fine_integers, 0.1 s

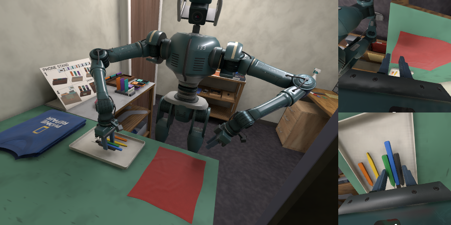R 486 -241 856, 1 2 -100, 100 2 1, 41. L 321 219 911, -1 -51 -86, 100 0 -1, 24. Base. Camera 979 195 1417, -83 -25 -49, -35 93 11
48560,-24093,85595,-21964,-22332,-260,4075,32076,21917,91107,19166,19307,-5360,2439,0,0,0

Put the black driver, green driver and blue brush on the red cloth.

48113,-19063,86354,-21935,-22330,-214,3677,32082,21933,91090,19151,19315,-5346,2439,-5,3,1
